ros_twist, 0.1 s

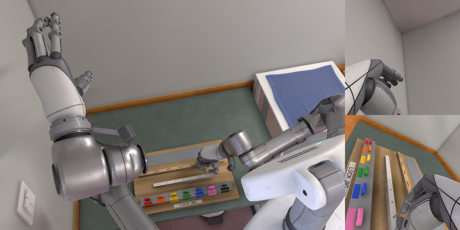R 496 -197 40, -4 7 -100, 89 46 0, 0, tips 18 38 122, 19 63 123, 7 47 80, -11 43 71. L 503 146 853, 77 -62 -17, -35 -19 -92, 104, tips 9 10 133, 25 -112 135, 6 -113 135, -11 -113 131. Base. Camera -7 313 1235, 52 -39 -76, -66 -75 -8

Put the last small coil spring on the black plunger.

right_twist: {linear: {x: -0.001, y: 0.003, z: -0.017}, angular: {x: 0.00, y: 0.00, z: 0.00}}
right_gripper: {position: 0.000}
right_thumb: {thumb_x: 0.000, thumb_y: 0.000, thumb_z: 0.000}
right_index: {index_x: 0.000, index_y: 0.000, index_z: 0.000}
right_middle: {middle_x: 0.000, middle_y: 0.000, middle_z: 0.000}
right_ring: {ring_x: 0.000, ring_y: 0.000, ring_z: 0.000}
left_twist: {linear: {x: 0.000, y: 0.000, z: 0.000}, angular: {x: 0.00, y: 0.00, z: 0.00}}
left_gripper: {position: 0.104}
left_thumb: {thumb_x: 0.000, thumb_y: 0.000, thumb_z: 0.000}
left_index: {index_x: 0.000, index_y: 0.000, index_z: 0.000}
left_middle: {middle_x: 0.000, middle_y: 0.000, middle_z: 0.000}
left_ring: {ring_x: 0.000, ring_y: 0.000, ring_z: 0.000}
cmd_vel: {linear: {x: 0.000, y: 0.000}, angular: {z: 0.00}}
